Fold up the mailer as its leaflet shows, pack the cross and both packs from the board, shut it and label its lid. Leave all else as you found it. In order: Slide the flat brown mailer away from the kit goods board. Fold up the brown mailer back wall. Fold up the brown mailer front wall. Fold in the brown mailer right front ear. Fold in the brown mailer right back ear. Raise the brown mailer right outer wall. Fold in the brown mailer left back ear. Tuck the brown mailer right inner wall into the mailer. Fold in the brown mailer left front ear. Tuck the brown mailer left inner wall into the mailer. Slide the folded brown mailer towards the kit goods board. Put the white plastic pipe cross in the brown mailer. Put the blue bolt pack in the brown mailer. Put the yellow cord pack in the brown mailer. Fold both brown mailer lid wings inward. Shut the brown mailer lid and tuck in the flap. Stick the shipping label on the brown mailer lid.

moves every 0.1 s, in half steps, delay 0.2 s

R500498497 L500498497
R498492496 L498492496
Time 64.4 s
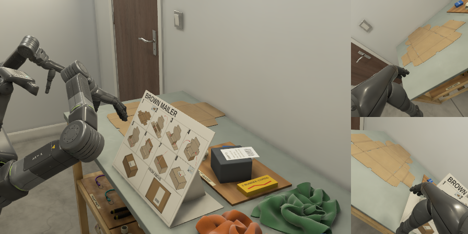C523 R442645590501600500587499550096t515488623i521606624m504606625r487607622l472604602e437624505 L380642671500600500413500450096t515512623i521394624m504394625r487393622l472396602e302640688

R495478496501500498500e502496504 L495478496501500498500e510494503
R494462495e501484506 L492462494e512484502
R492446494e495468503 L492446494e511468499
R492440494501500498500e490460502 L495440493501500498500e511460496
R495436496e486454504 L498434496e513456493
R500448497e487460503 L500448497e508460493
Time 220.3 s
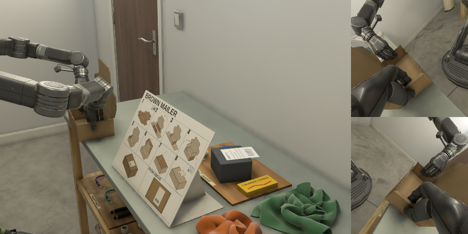C523 R419669629500600500452500588004t515535625i520554626m505553625r487551622l473550610e410604539 L398669681500600500474500597004t516464623i521443624m505445626r488447621l472447609e321608722

R543496565498494499500e504502588 L531496561500494500500
R541496564501494498500e502506593 L533498562501492498500
R544496563501494498500e495504597 L533496562503492499500
R544498563501494498500e489504605 L533496562503492499500
R539500556 L529498553
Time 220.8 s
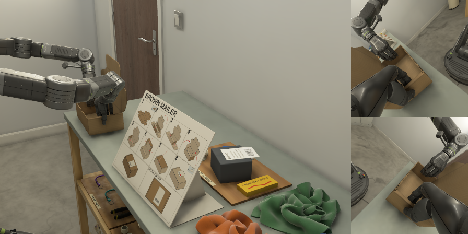C523 R429668643499600500448500585004t515535625i520554626m505553625r487551622l473550610e411605557 L405668695500600499469501595004t516463623i521443624m505445626r488447621l472447609e326607719

R533502546501496498500 L523502543501496498500
R521506529 L512506524500496500500
R511510514 L505510512
R503510504 L501510503502498501500
hold
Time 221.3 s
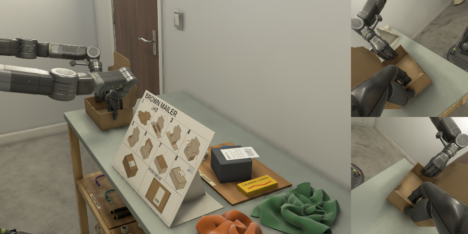C523 R437669656500600500444500583004t515535625i520555626m505554625r487551622l473550610e407606579 L412669706501600500466501594004t516463623i521443624m505445626r488446622l472447609e333607713

hold
hold
hold
R499500497500500500500t501518494i500489496m500497499r501497499l500499500 L498498499500500500500t501487496i500505499m500507497
Rt500506499i500496499m500499500r500499500l500499500 Lt500496499i500502500m500503499r500501500
Rt500499500i500501500m500501500r500501500l500501500 Lt500501500i500499500m500499500r500499500l500499500
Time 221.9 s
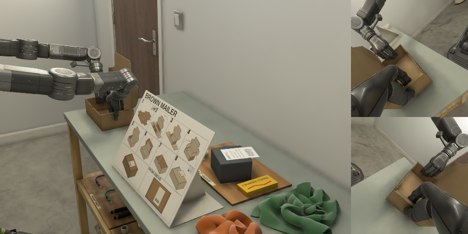C523 R438670657500600500444500583004t515535625i520554626m505553625r487551622l473550610e406607581 L412670707500600500465500594004t516463623i521443624m505445626r488446622l472447609e335607711

Rt500499500i500501500m500501500r500501500l500502500 Lt500501500m500499500r500498500l500498500
Rt500498500i500502500m500502500r500502500 Lt500502500i500498500m500498500r500498500l500497500
Rt500498500i500502500m500503500r500503500l500503500 Lt500502500i500498500m500498500r500497500l500497500
Rt500495499i499507499m500507499r500507499l500506500 Lt500506500i500493500m500493499r500493500l500494500
Rt500491499i500515499m500511499r500513500l500514500 Lt500511500i500486500m500485499r500490499l499486500
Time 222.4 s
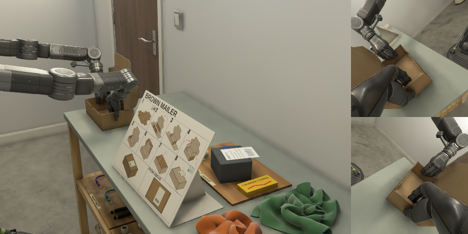C523 R438670657500600500444500583009t515532625i520557626m504556626r487553622l472552610e406607581 L412670707500600500465500594009t516466624i521441624m505443626r488444622l473445609e335607711

Rt500487499i501516499m500515500r500517500l500517500 Lt499516501i500482501m500485499r500485500l498480500
Rt500484500i501517500m500517501r500518500l500520500 Lt499515501i500484501m499484500r500483500l500484501
Rt500489500i501510500m500513501r500511500 Li500492500r500486500l500487500
R498498499t500494500r500509500l500512499 Lt500505500i500498500l501493499
Rt500499500
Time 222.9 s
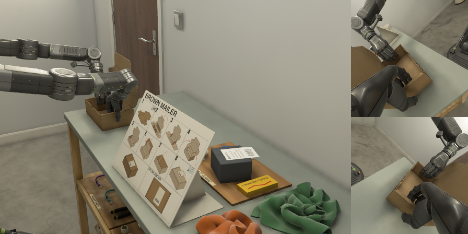C523 R438670657500600500444500583043t515517624i520576625m504574625r487574622l473573610e406607581 L412670707500600500465500594045t515482625i521421625m504424625r487426622l472424610e335607711

hold
Ll500499500
hold
R496490498 L496490498
R494456495500506500500 L489456499500494500500
R489418490498512499500 L478416504500486500500e453458552
